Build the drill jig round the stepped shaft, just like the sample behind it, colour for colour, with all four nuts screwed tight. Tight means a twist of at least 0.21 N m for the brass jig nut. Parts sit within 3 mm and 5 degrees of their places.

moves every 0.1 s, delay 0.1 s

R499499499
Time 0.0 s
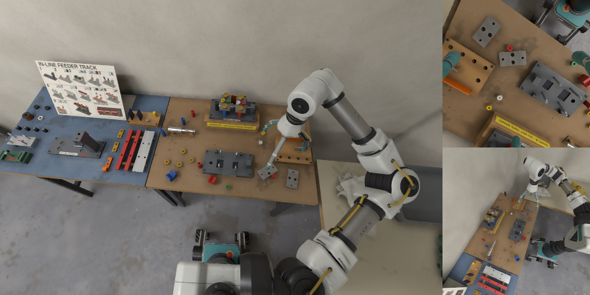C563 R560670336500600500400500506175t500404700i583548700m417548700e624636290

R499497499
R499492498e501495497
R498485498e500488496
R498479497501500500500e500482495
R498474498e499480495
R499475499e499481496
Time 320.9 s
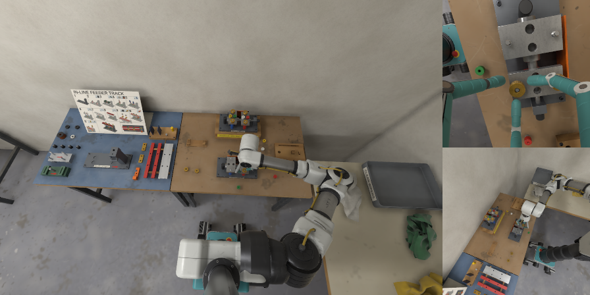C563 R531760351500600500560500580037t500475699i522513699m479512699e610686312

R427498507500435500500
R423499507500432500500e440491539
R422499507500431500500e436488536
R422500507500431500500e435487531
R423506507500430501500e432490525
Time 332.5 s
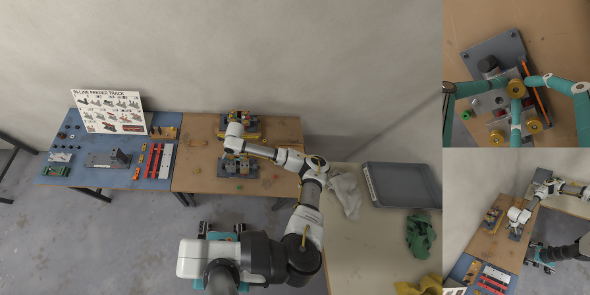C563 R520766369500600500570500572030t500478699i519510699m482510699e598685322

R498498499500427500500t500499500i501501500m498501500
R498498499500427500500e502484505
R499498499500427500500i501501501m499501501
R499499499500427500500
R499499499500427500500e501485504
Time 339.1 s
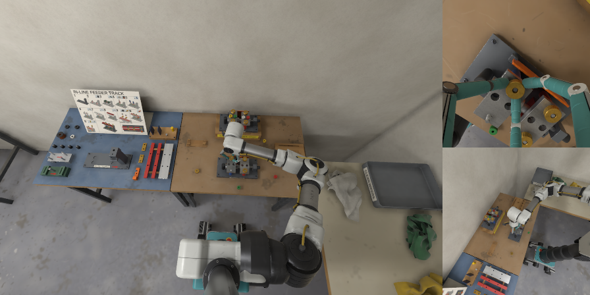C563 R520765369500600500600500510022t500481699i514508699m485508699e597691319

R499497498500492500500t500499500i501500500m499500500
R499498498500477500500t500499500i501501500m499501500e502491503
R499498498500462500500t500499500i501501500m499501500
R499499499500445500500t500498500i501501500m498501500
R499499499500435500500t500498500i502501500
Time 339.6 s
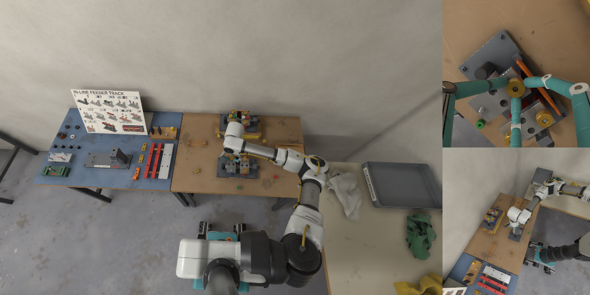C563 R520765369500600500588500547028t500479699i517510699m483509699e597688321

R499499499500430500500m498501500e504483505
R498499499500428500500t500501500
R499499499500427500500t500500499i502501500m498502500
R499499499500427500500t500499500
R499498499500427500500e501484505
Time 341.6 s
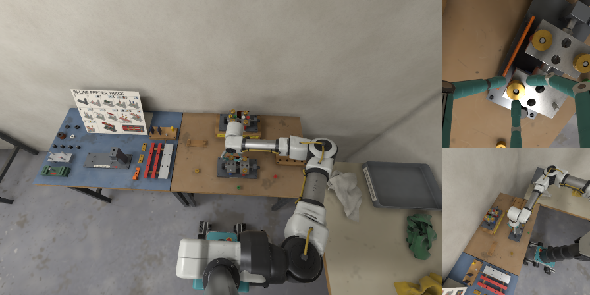C563 R520765370500600500511500401035t500476699i521511700m479512699e596665328

R499499499500427500500e499489502
R499498499501431500500
R499498500501451500500
R499499499500474500500
hold
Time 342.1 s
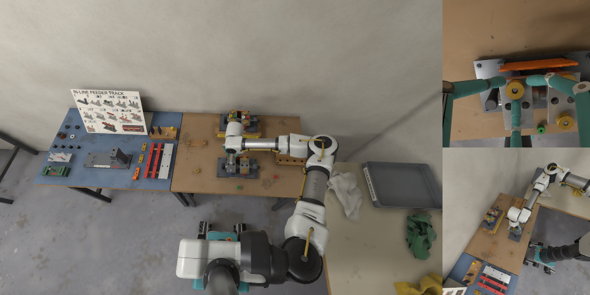C563 R520765370500600500582500443035t500476699i521511700m479512699e596661329

R499499499
hold
Rt500502500i497499500m502499500
Rt500504500i495498500m504498500
R499499499500501500500
Rt500504500i496498500m504498500
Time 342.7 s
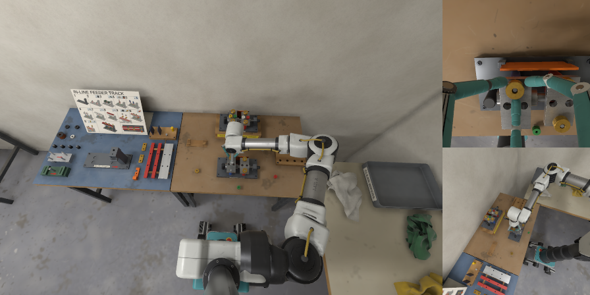C563 R520765370500600500583500444028t500479699i517510699m482510699e596661328

Rt500502499i497498499
R499499499500501500500t500508497i490494496m510494496
R499499499500502500500t500513495i483490493m517490493
R499499499500505500500t500511497i486492495m515491495
R499498499501510500500i487492495m513491495
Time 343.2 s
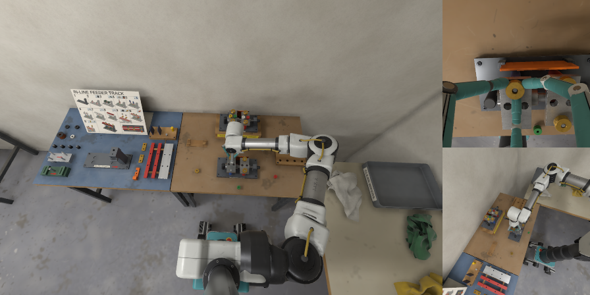C563 R520765369500600500581500442022t500481698i513508698m484510699e596661328

R499498499501524500500
R499498499500539500500m513490495
R499499499500555500500i487493495e501505499
R499499500500564499500
R499498500500570499500
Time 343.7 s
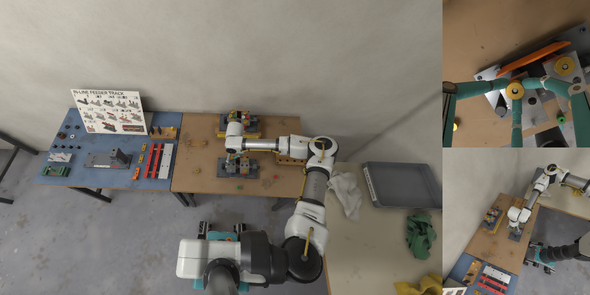C563 R520765369500600500534500406022t500482698i514508698m485510699e596663328

R499499500500572500500t500512496i485491494m515487493
R500498500500573500500t500513496i483490493m517486493
R500499500500573500500t500515495i480488492m519484491e504510496
R500498501500573500500
R500498501500573499500m519483491
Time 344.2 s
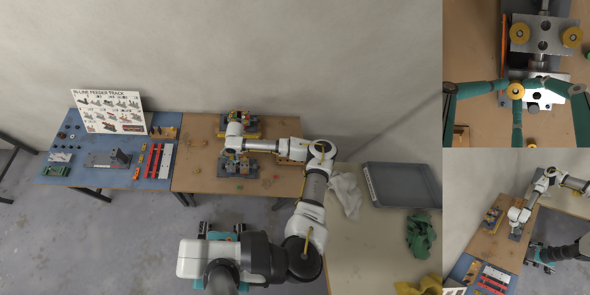C563 R520765369500600500434499425022t500483698i514509699m485511699e597668327

R500498501500573499500
R500499501501573499500e502509497
R500499501501573500500
R501498501501572500500
R501498501500572500500m517482492
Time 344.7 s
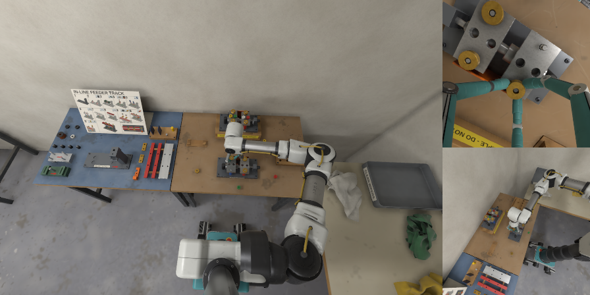C563 R520765369500600500403500523022t500482698i514508699m486510698e598673326

R501499500500573500500
R501499500500573500500i478489491e501512496
R501499500500573499500
R501499500500573499500
R501499500500573499500i478490491m518486492
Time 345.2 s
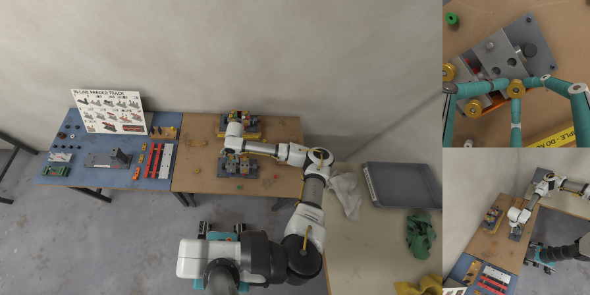C563 R520765370500600500474500597022t500482698i515508699m485508698e598679324

R501499499500573500500e501514494
R501499499500573500500
R501499499500573500500
R501499499500572499500e499515495
R501499499500572499500
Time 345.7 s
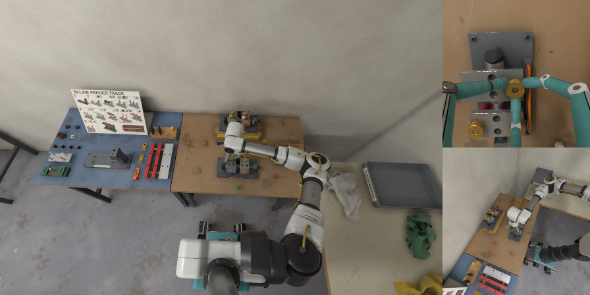C563 R520766370500600500573500568022t500482698i514507699m485508698e598686321

R500499499500569499500
R500499499500549500500
R500499498500526500500
hold
Ri479491492m519488492
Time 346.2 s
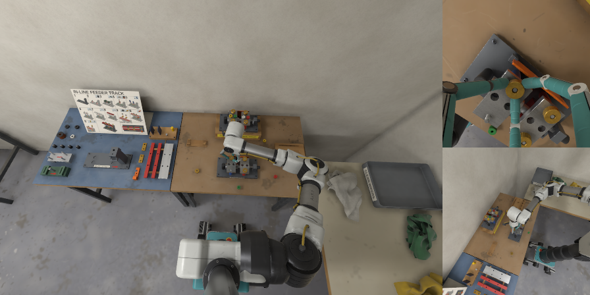C563 R520765370500600500600500510022t500481698i514507698m484507698e597691319

hold
Rt500512496i484493494m515491494
R500498499500497499500t500504499i495498498m505497498
R500498499500491500500t500499500i501500500m499500500
R499499499500477500500t500499500i501501500e502491503
R499499499500461500500t500499500i501501500m499501500
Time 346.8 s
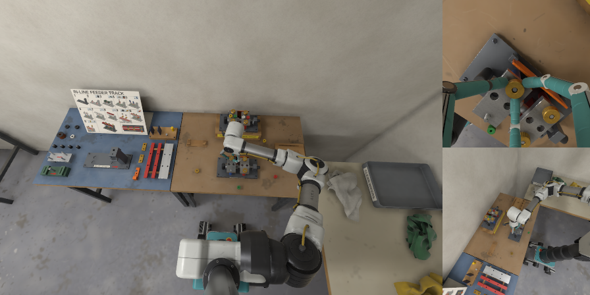C563 R520765370500600500598500519026t500479699i516508699m482508699e597690320

R499499498501446500500t500499500i501501500m499501500
R499499499500435500500
R499499499500430500500e503483505
R499498499500428500500
R498498499500427500500
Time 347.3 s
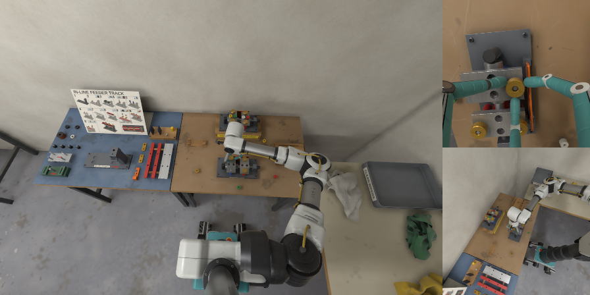C563 R520766370500600500544500590029t500478699i517510699m482509699e598683322

R499499499500427500500t500501500e502484505
R499499499500427500500t500502500
R499499499500427500500
R499499498500427500500i499498499e501486504
R499499498500427500500
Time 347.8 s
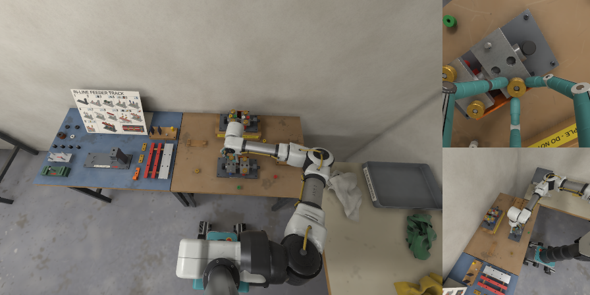C563 R520765370500600500441500581028t500480699i518511699m482509699e598677324

R499499499500427500500i499497499
R499498499500427500500e499486504
R499499499500427499500
R499498499500427500500i498498499
R499499499500427500500
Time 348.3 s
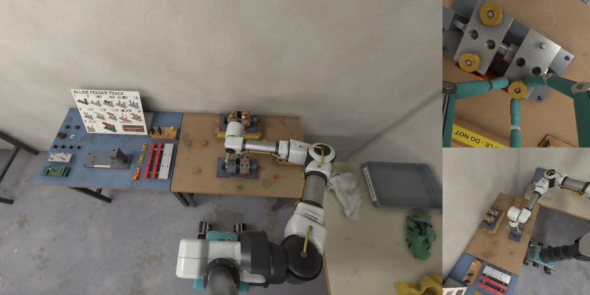C563 R520766369500600500401500485028t500480699i518509698m481509699e598672326

R499499500500427500500i498498500e500487503
R500499499501427500500i498499500
R499499499501427500500
R499498499500427500500
R499499499500427499500e497489503
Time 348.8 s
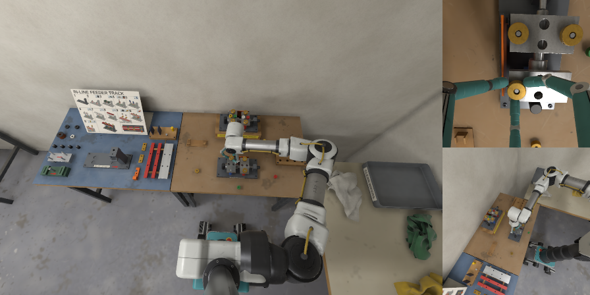C563 R520765370500600500467500405027t500480699i517508698m481509699e597667327

R499499500500427499500i499500500m501501500
R499499499500427500500i500501500
R499499499500427500500i501501500e499490502
R499498499500431500500
R499498499500451500500
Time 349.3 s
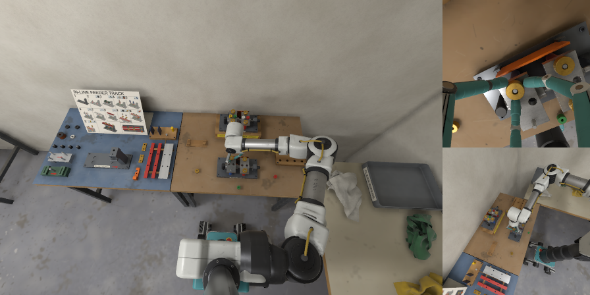C563 R520765370500600500568500427028t500480699i517509698m481510699e596662328

R499499499500474500500m500499499
hold
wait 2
Rt500501501i500500501m501502501
Rt500503501i498499501m502501501
R499499499500501500500t500504501i497499501m503500501
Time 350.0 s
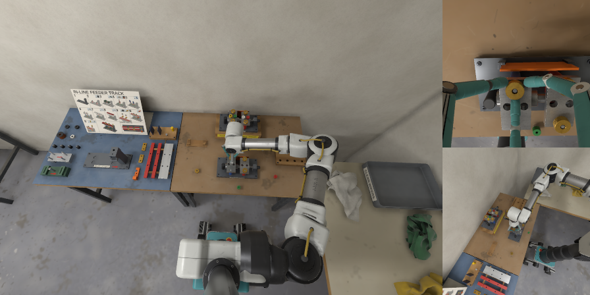C563 R520765370500600500583500444028t500480700i517509699m482511699e596661329

Rt500499500m503498501
R499499498500501500500t500503498i497499499m502499499
R500499499500502500500t500509497i491495497m509495497
R499499499500505500500t500515495i486492494m514492494
R499499499500510500500t500514496
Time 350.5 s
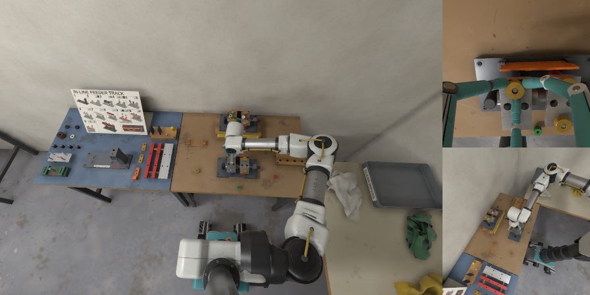C563 R520765370500600500581500441023t500482699i514508699m484510699e596661328

R499499499500524500500m513491495
R500498499500539500500i486492494e503503498
R500498499500555500500i486492495
R499499499500564499500
R499499499500570499500
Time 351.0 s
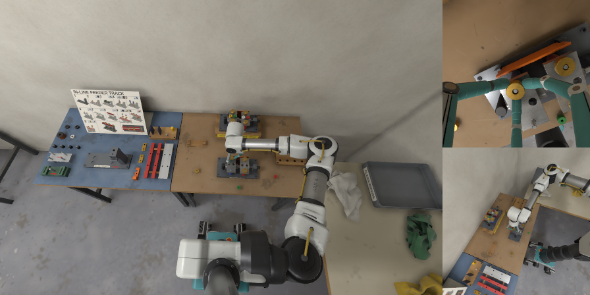C563 R520766369500600500534500406022t500482699i514508699m484510699e597664328

R499498499500572499500t500513496i485491494m515489494e503509497
R499499499500573500500t500512497i486491495m513490495
R499499499500573500500t500513496i484490494m515488494
R499499500501572500500t500514496i482489493m517487493e503509497
R499499500500572500500t500512497i484490494m514488495
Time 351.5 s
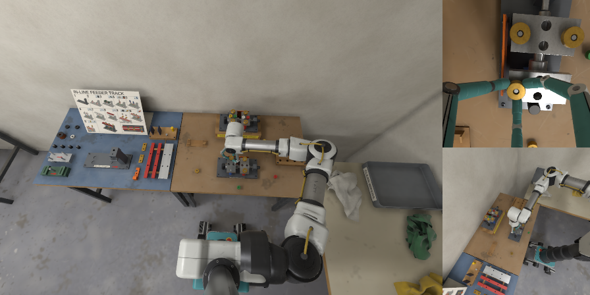C563 R520766369500600500434500425022t500483699i514508699m484511699e597669327

R499499500500572500500t500512496i483490493m515488494
R500499500500573500500t500513496m516487493
R500499500500573499500t500512496i483490493m514487494e502511496
R500499501500573499500i484491493
R500499501500573499500
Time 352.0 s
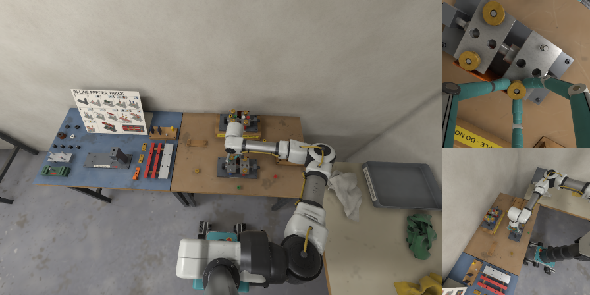C563 R520766369500600500403500523022t500484699i515509699m485511699e598673326

R500499501500573500500t500511497i484491494m512488495e503512495
R500499500501573500500i482490493m512488494
R501499500501573500500
R501499500500572499500e501513495
R501499500500572500500t500513496i482492494m511488495
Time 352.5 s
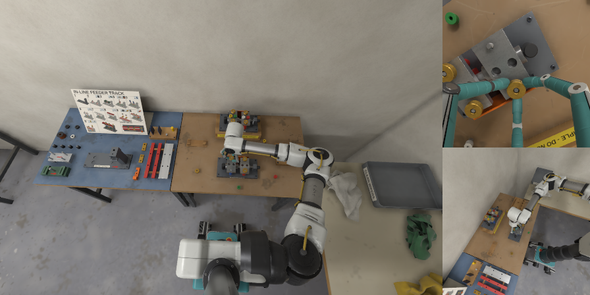C563 R520766369500600500474500597022t500483699i516508699m486510698e598679324

R501499500500573500500
R501499500500573500500e500514495
R501499499500573499500
R501499499500573499500
R501499499500573499500
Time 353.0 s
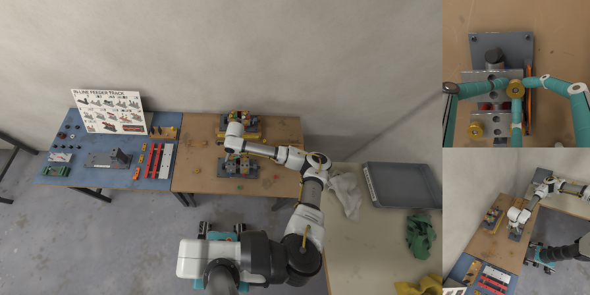C563 R520766370500600500573500568022t500482699i515507699m485509698e598686321

R501499499500569500500e498515494
R500499499500548499500
R500499498500525499500
Rt501514496i484494494
hold
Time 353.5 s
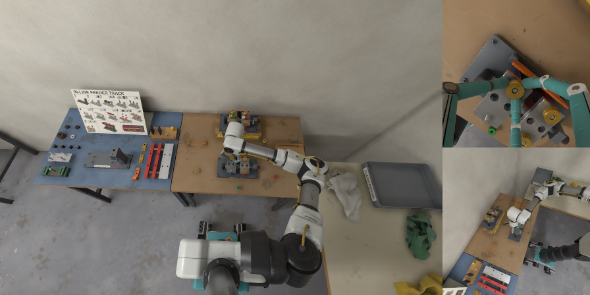C563 R520766370500600500599500510022t500482699i514508699m484508699e597690320

hold
R500499498500497500500t501510497i489495496m510493496
R500499498500491500500t500503499i496498499m503498499
R500499498500477500500t500499500i501500500m499500500
R500499498500461499500t500499500i501501500m499501500
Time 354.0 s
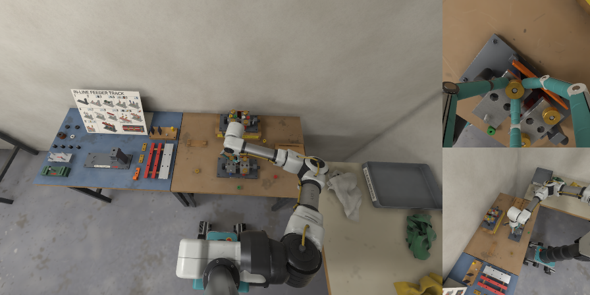C563 R520766370500600500598500519024t500480700i514508699m483508699e597690320

R499499498500445499500t500499500i502501500m499502500e503486505
R499499499500435500500t500499500i502501500m498502500
R499499499500429500500t500498500i503501500m497502500
R499499499500428500500m499501500e503483505
R498498499500427500500
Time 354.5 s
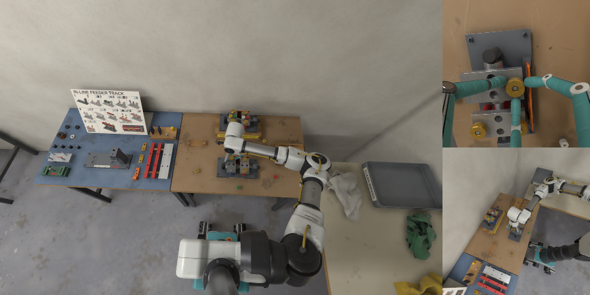C563 R520766370500600500543500590032t500476700i518511699m480511699e598683322

R498498499500427500500i501501500
R498499499500427500500i502501500m499500501
R499499499500427500500m499501501e500485505
R499499499500427500500
R499499499500427500500
